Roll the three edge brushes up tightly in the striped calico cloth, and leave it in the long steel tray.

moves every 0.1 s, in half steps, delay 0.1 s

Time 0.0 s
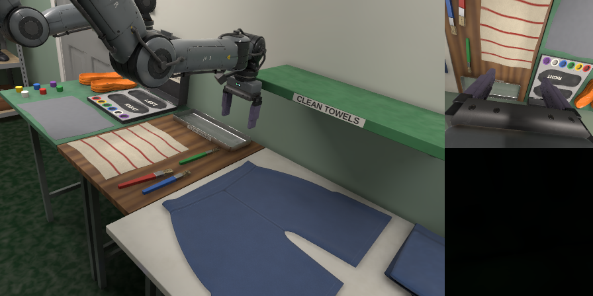C529 R518598469500600500573500431094e462539398 L434584527500600500427500569094e371547466

hold
R492504491 L489504491
R477512478 L474512478
R457526455 L451526456
R437536436500500500494 L430538437
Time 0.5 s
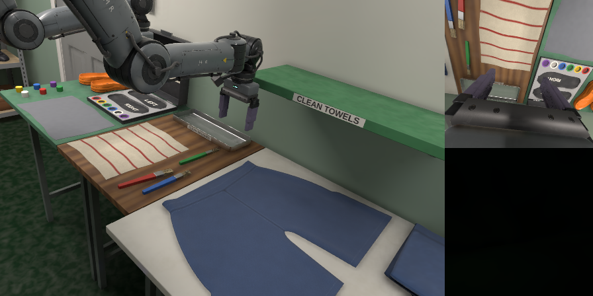C529 R515600466500600500573500431094e460541396 L431586524500600500427500569094e369548463

R420538424 L416544426
R413536423501502498493 L413546423
R412530428501504498500 L418542427500502500500
R412528428501504498494 L421540430500504500489
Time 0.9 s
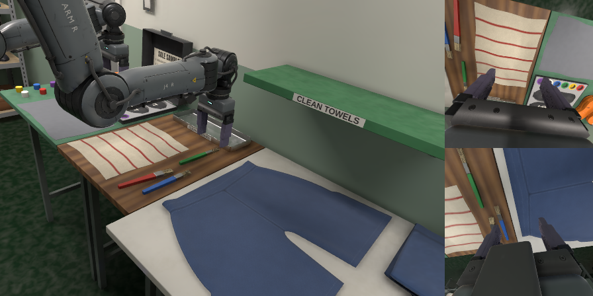C529 R498607449501600501572500431081e445552379 L413595508500600500428500569094e354555446

R412528428501504498500 L433536440500520500500
R412528428501504498493 L448528453499544502490
R411526429501504498500 L459522462499558502500
R412526428501504498494 L460520466500562500490
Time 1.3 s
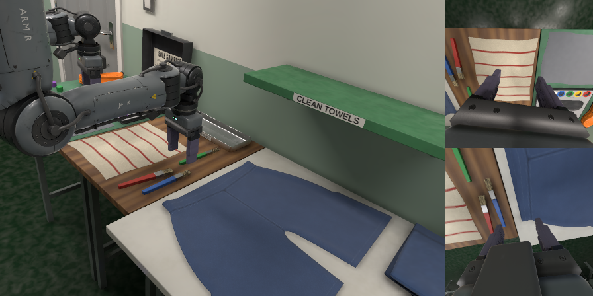C529 R478613433503600502570500428068e430556358 L399602495500600500445500584073e340555431

R410528426501504498500 L457522464500562500500
R411526429501504498493 L459522462500560500489
R411526429501504498500 L459522462500560500500
R412526428501504498494 L459520465500562500490
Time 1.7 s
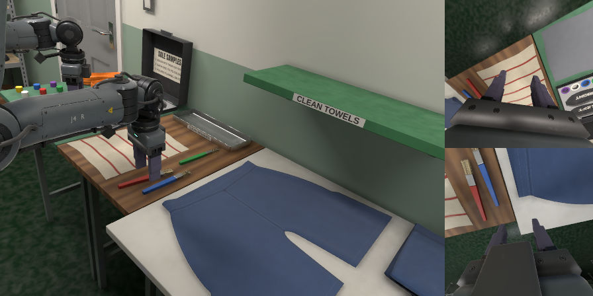C529 R458619416504600503567500426055e421552335 L390607487500600500490500600052e333552422

R412528428 L457522464500562500500
R411528429503504500494 L459522462500560500490
R411526429 L457520464500560500500
R412526428501504498497 L459520465500562500494
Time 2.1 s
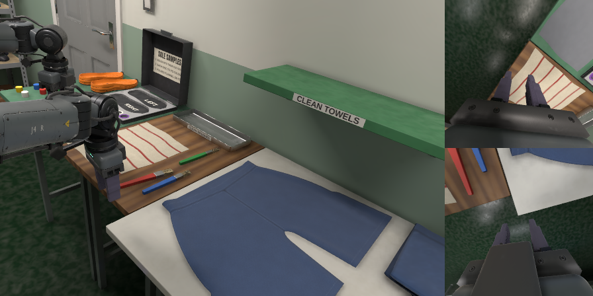C529 R438625400505600505565500424043e425543314 L381612478500600500537500593032e324549416

R427522441 L463520469500554500500
R448514459501502498500 L470516474500542500500
R470508477 L482510484499528502500
R489504491 L494504492
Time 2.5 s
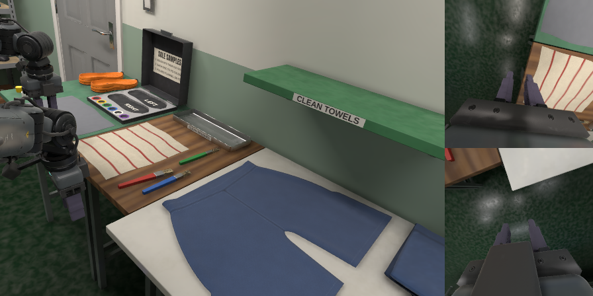C529 R424629388507600506564500423040e433537306 L373615472500600500569500572026e311546418

hold
hold
hold
hold
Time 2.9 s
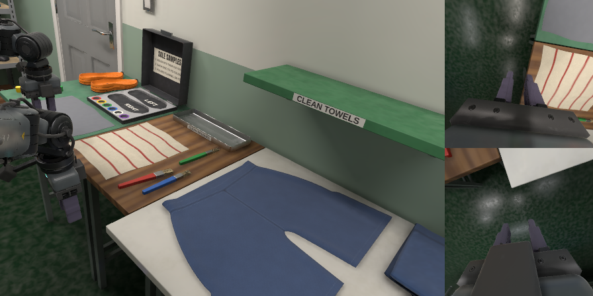C529 R424629387507600505564500423040e434537306 L373616471500600500571500571026e311546418

B501500500
B507502500
B517506500
B529510500
B539514500
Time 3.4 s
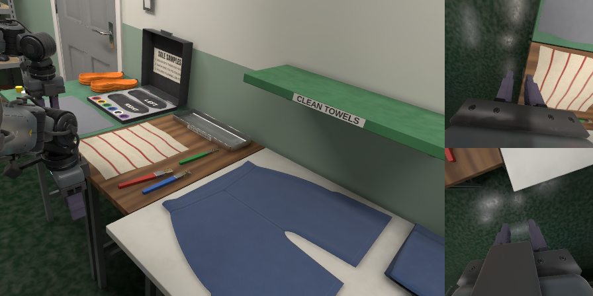C529 R426629392507600505564500423040e435537309 L375616475500600500570501571026e312546421

B547517500
B554519500
B558520499
B559520499
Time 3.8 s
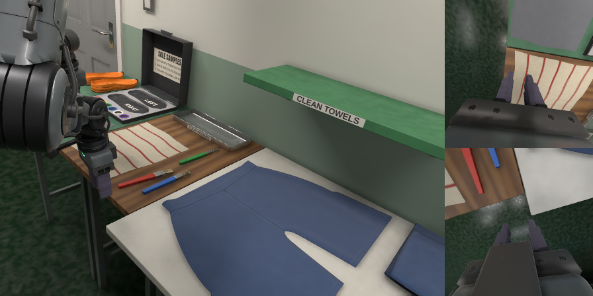C529 R435629413507600506564500423040e444537328 L384616497500600500571500571026e321546441

B559520500
B556519500
B552518500
B545515500
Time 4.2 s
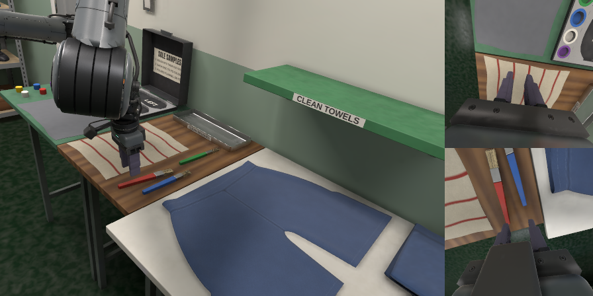C529 R447629439507600506564500423040e455537353 L396616522500600500571500571026e332546466

B536512500
B525509500
B514505500
hold
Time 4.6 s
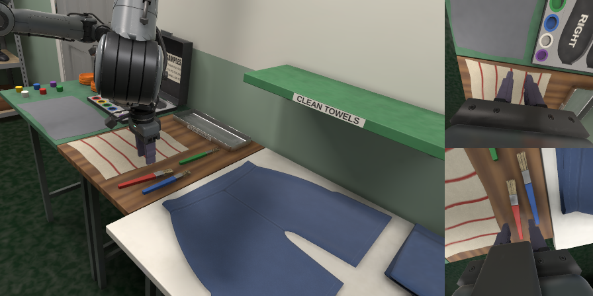C529 R453629453507600505564500423040e462537370 L403616537500600500571500571026e340546482

hold
hold
hold
hold
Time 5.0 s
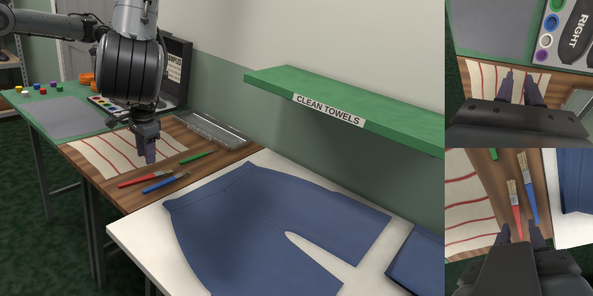C529 R453629452507600505564500423040e463537370 L402616536500600500571501571026e340546483

hold
R500532503500502500497
R500564506500502500495
R496572507500502500500
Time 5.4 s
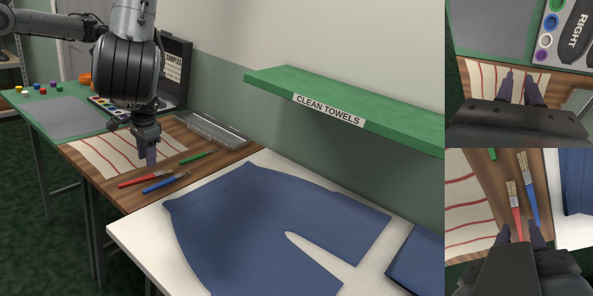C529 R453634453507600505563500422040e461537371 L403616536500600500571500571026e340546483

R498568506
R500556503500502500500
R500540500
R500524500
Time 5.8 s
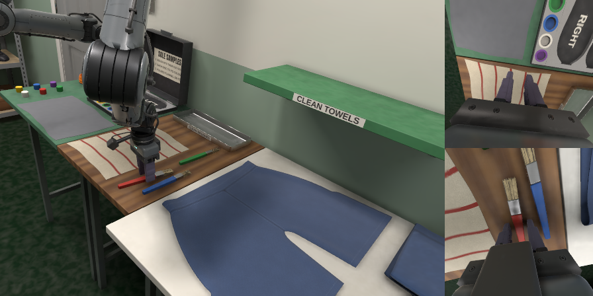C529 R453648454507600505562499421035e456542378 L402616536500600500571500571026e340546483

R500514500
R501512498
R501512498500500500465
hold
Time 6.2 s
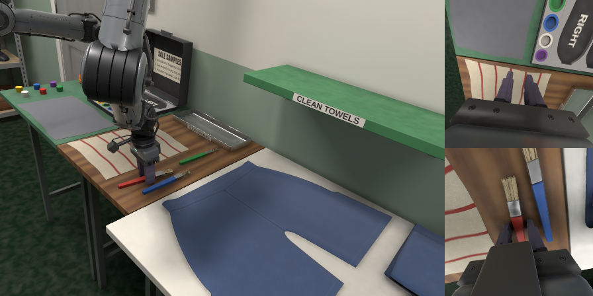C529 R453650454507600505562500421035e455542379 L403616536500600500571501571026e340546483

hold
hold
hold
hold
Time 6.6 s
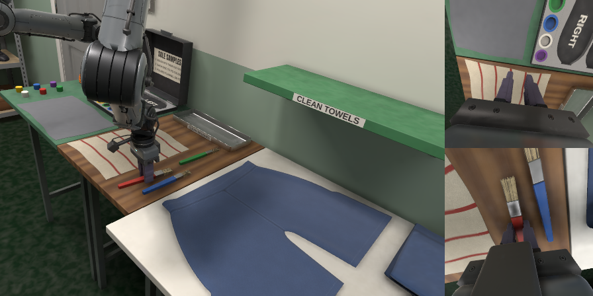C529 R453650454506600505562500421020e455542379 L402616536500600500571500571026e340546483

hold
hold
R503488497
R503464497
R495436506500496500500
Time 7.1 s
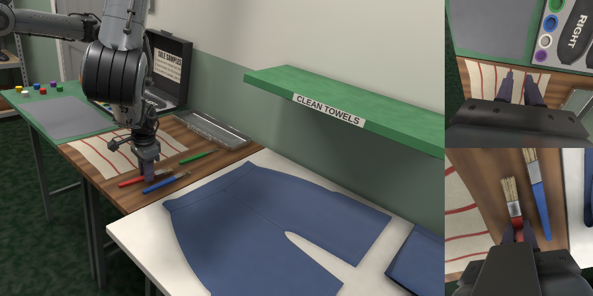C529 R453648454507600505562500421020e455542378 L402616536500600500571500571026e340546483

R489426519500486500500
R478450539500462500500
R466480555500436500500
R459496567500426500500
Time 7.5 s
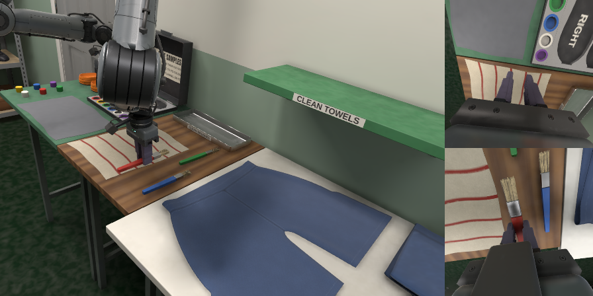C529 R449635460505600507577500436020e461541376 L403616536500600500571501571026e340546483

R456500570500424500500
R455502572500424500500
R455504572500426500500
R456504570499426502500
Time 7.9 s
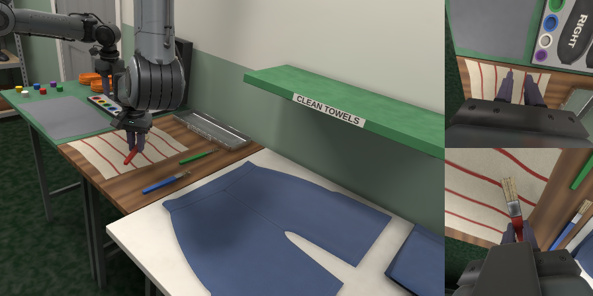C529 R440636475502600509599499490020e469548390 L403616536500600500571500571026e340546483

R456502570499424502500
R456502570502426501500
R457504566500428500500
R462516557499436502500
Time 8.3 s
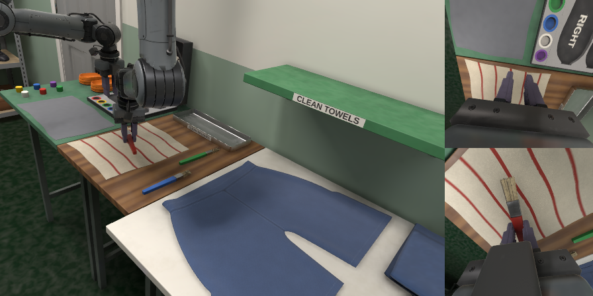C529 R430637491497600508589499546020e468553406 L403616536500600500571500571026e340546483

R471530546499450502500
R485542527502474501500
R496548507502492501500
R501542498
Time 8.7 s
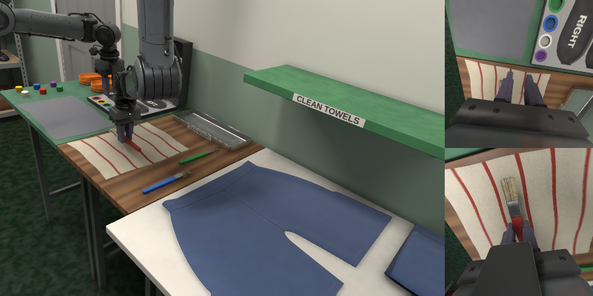C529 R424644499494600506571500571020e465555420 L402616536500600500571500571026e340546483

R500528500500502500510
R500512500
hold
R501500498
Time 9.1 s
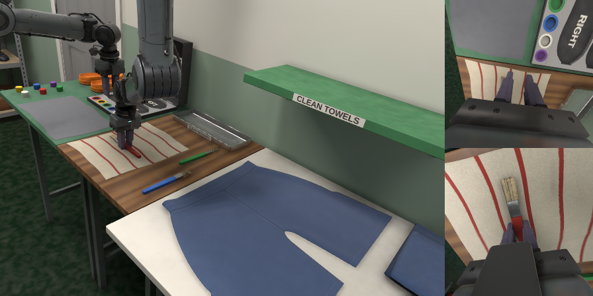C529 R424649499494600506571500571020e464555423 L402616536500600500571500571026e340546483

hold
hold
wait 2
R500480500
R500458500
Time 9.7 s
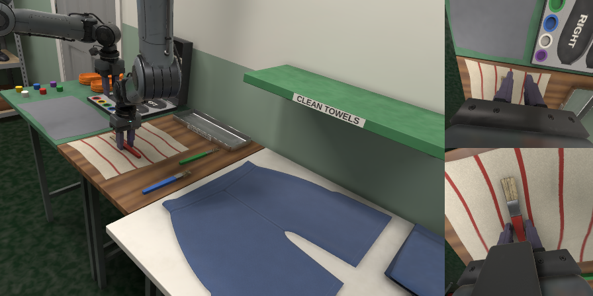C529 R424649499494600506571500570030e464555423 L403616536500600500571500571026e340546483

R508440499500502500500
R520434498503510500500
R555456497506536500500
R590484496511564499500
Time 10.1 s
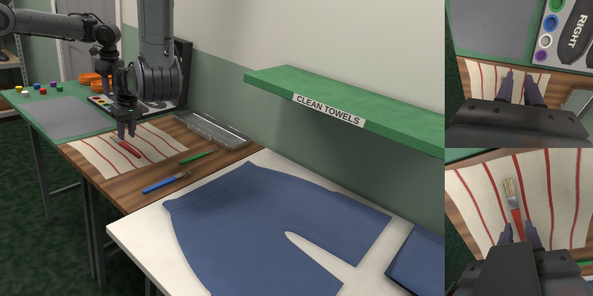C529 R426637499494600507573499568030e466555417 L402616536500600500571500571026e340546483

R610498494514576499500
R619500493516580500503
R621502493516580500500
R623502492514580499500
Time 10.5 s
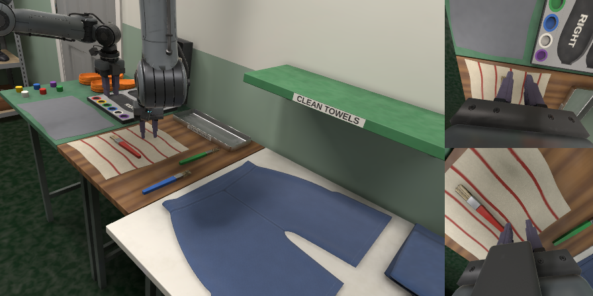C529 R449635498501598518598495520030e470553404 L403616536500600500571500571026e340546483

R623502492514580499500e495494475
R619502493515580497500
R611504493515578497500
R597508491514572499500
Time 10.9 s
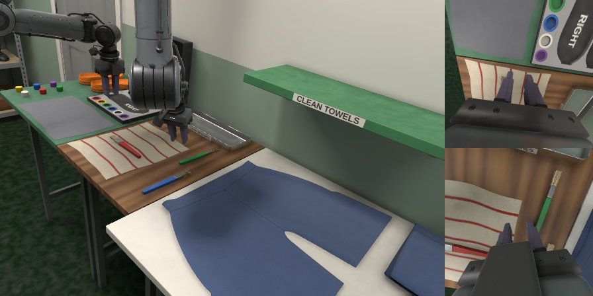C529 R476635497515596524591496459033e468551398 L403616536500600500571500571026e340546483

R569516493508548499500
R541520495503522500500
R520512498
hold
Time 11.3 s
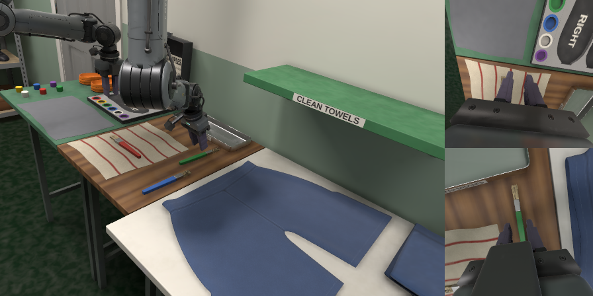C529 R492638495524594523570500428033e464552400 L403616536500600500571500571026e340546483

hold
hold
R494516500501500498496
R492532501
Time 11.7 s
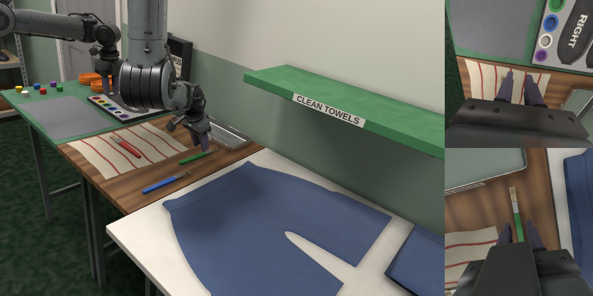C529 R493639495525594524569500428033e464552401 L403616536500600500571500571026e340546483

R492538501
R499534502
R502524501
R500516500
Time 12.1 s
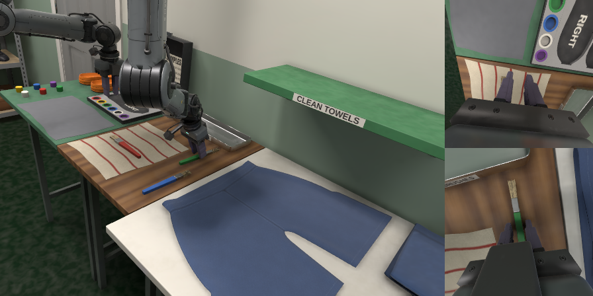C529 R492647495525594524569500428029e463553404 L403616536500600500571500571026e340546483

hold
hold
R500500500499500502471
hold
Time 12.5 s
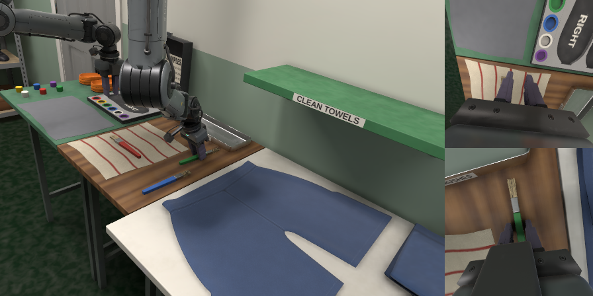C529 R492648495525594524569500428022e463553405 L403616536500600500571500571026e340546483

R500500500500500500500
hold
hold
hold
R501480498
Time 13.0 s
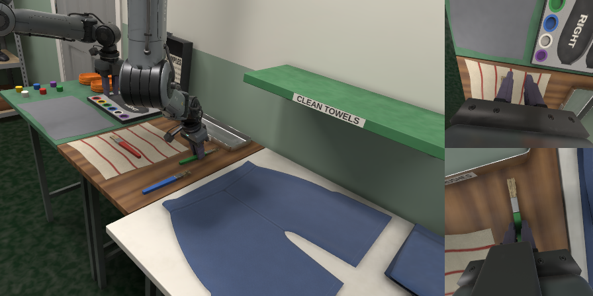C529 R492648495524594524570500428014e463553405 L403616536500600500571500571026e340546483

R498458499500498500500
R484442500500492500500
R465438501500480500500
R432460503500458500500
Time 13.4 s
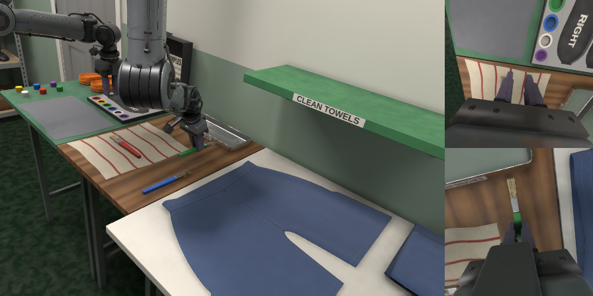C529 R489638495523594525573500432014e463552400 L403616536500600500571500571026e340546483

R405486503500438500500
R389498500500430500500
R387500501500428500500
R387502501502428501500
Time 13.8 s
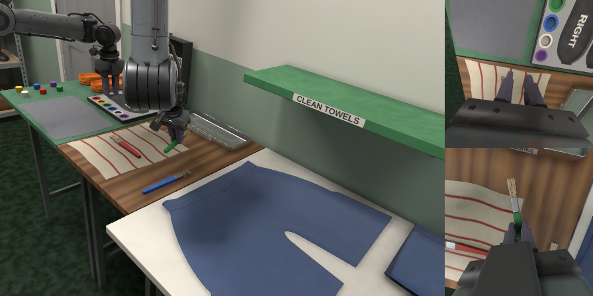C529 R468635495510594532596499472014e467550394 L402616536500600500571501571026e340546483

R385502499502430501500
R384502498499430502500
R386502498499428502500
R388502499500428500500
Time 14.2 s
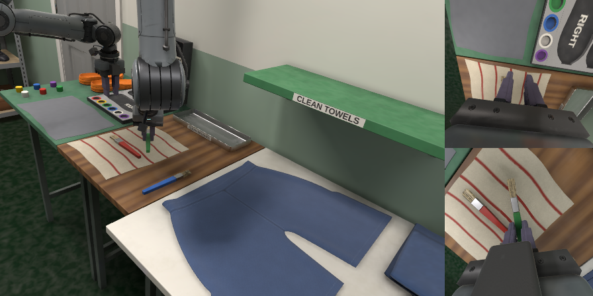C529 R443635494491594533597500526014e470550395 L402616536500600500571501571026e340546483

R392504497500432500500
R412518496499446502500
R439534498499462502500
R470544498500480500500
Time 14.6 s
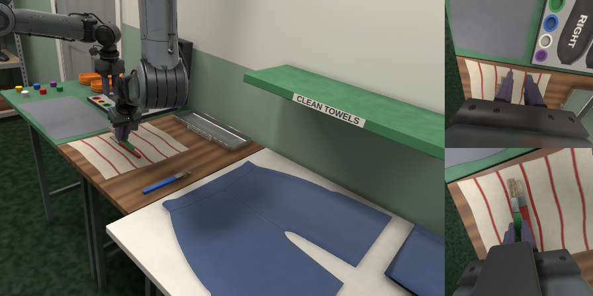C529 R421638493478594525575500567014e470552403 L402616536500600500571500571026e340546483

R492544501502494501500
R500536500
R501524498500500500510
R501512498500500500509
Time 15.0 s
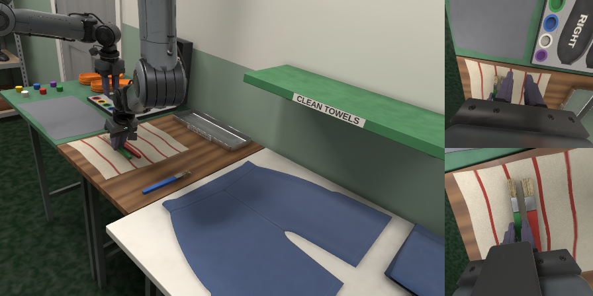C529 R419647493476594525571500571014e468554408 L403616536500600500571500571026e340546483

hold
hold
hold
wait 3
R499480502
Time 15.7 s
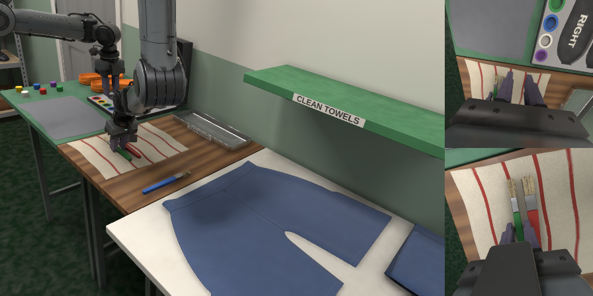C529 R419648493476594525571500571023e468554408 L403616536500600500571500571026e340546483

R500460500
R508444494498506499500
R520440483497516500503
R545460462494540500500
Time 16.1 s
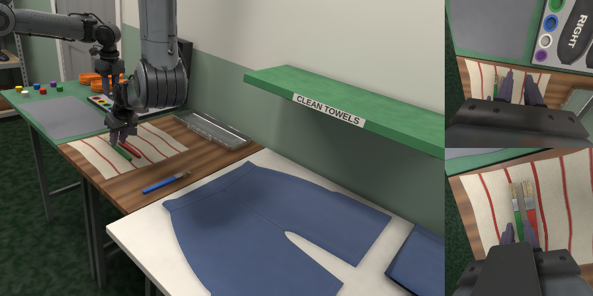C529 R420640493476594525572500569023e469553405 L402616536500600500571500571026e340546483

R571488442490564499505e513472427
R582500428489576501500
R586502426490578499500
R588504425490578499500
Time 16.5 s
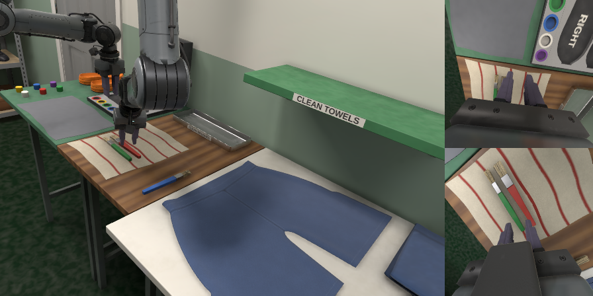C529 R433635481487596527594504533028e471547389 L403616536500600500571501571026e340546483

R588504425490580499505
R586502424490578499500
R585502425488578498500
R578506430488578498500
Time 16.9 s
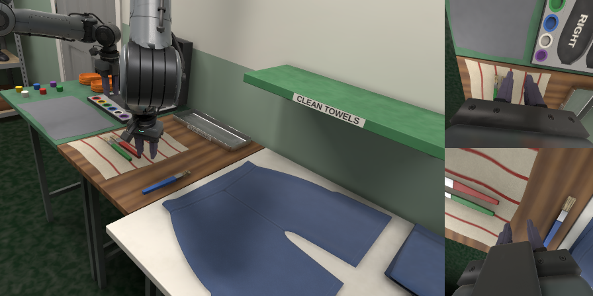C529 R453635465502598522596504473033e469539375 L402616536500600500571501571026e340546483

R566510438490572499500
R546516455494546500500
R531520473497520500503
R516512487
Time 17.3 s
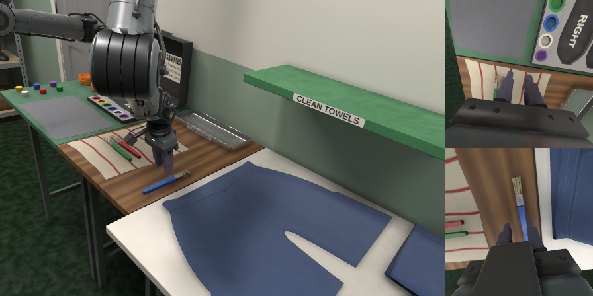C529 R467637452511599512572501430033e462535369 L402616536500600500571501571026e340546483

hold
hold
hold
hold
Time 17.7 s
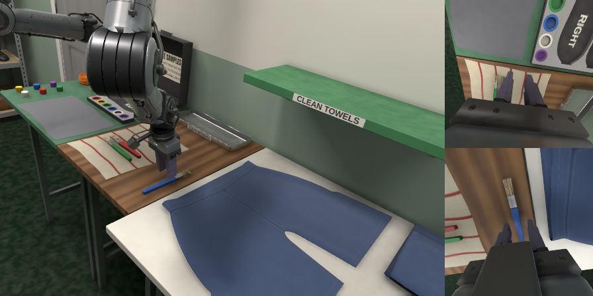C529 R469639450511599511570500428036e461535368 L402616536500600500571500571026e340546483

hold
R501520508500496500495
R501538514500492500500
R500540513500492500500
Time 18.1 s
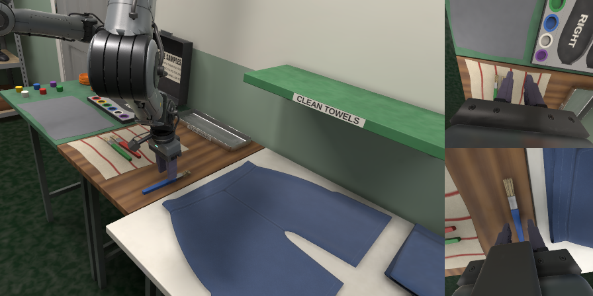C529 R470642451511599511571500430036e461536370 L403616536500600500571501571026e340546483

R500534503
R501524498500500500500
R498516499
R500508500
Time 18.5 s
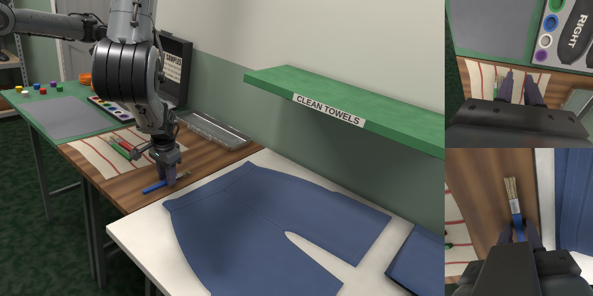C529 R470648452511599511573500432031e461539374 L402616536500600500571500571026e340546483

R500502500
hold
R500500500500500500469
hold
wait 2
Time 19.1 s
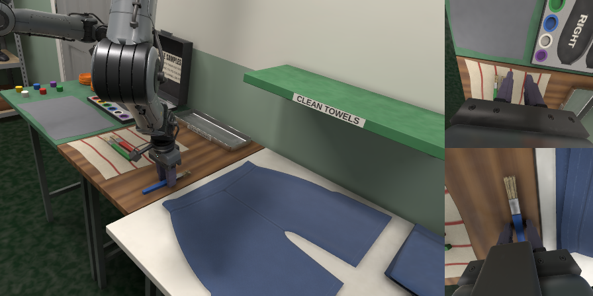C529 R469649452511599511573500432031e461539374 L402616536500600500571500571026e340546483

hold
hold
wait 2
R500476500
R499450502500498500500e514484478
